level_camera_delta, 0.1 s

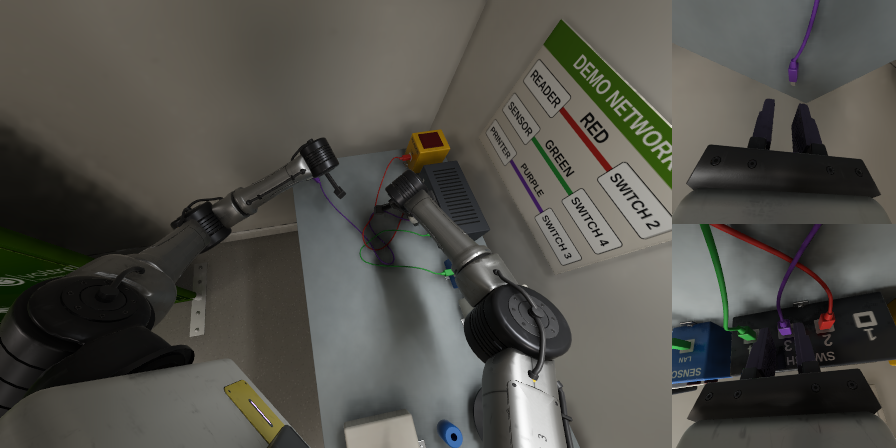R 251 635 331, 51 85 9, -17 -1 98, 25. L -59 617 479, -12 86 50, -89 13 -44, 25. Base. Head 40 65. Camera 708, 0 91 42, 100 0 0

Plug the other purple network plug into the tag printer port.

R488465498500500500500 L495515514495481509500 B500500500 E500500
